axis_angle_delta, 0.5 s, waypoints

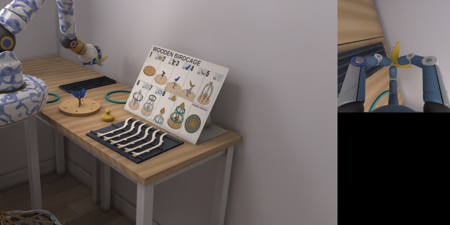R 604 257 913, 77 30 -56, 60 -65 48, 15, tips 0 -15 132, 16 9 133, -12 5 132. Base. Camera -387 -1460 1478, 60 70 -38, 78 -63 6

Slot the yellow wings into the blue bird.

position: -1.0 0.2 1.6; rotation: -0.07 -0.61 -0.79 40.8; gripper: 0.1; thumb: 0.0 0.5 -0.3; index: -1.1 -0.7 -0.8; middle: 0.8 0.1 -0.4
base: 0.0 0.0 0.0
